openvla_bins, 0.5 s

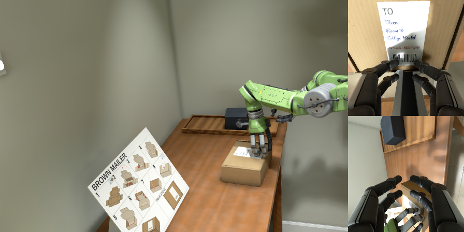R 450 -3 1705, -62 55 56, 67 74 3, 16, tips 19 -16 146, 18 17 147, -18 16 146, -18 -16 146. L 364 139 1585, 26 92 30, 46 -39 80, 30, tips 18 24 147, 18 -23 146, -18 -23 147, -18 23 146. Base. Camera 1638, -12 -92 -38

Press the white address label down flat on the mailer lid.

128 128 129 128 128 128 32 128 128 128 128 128 128 128 128 128 128 128 128 112 102 111 138 129 142 75 127 127 127 128 128 128 128 128 128 128 128 128 128 128 128
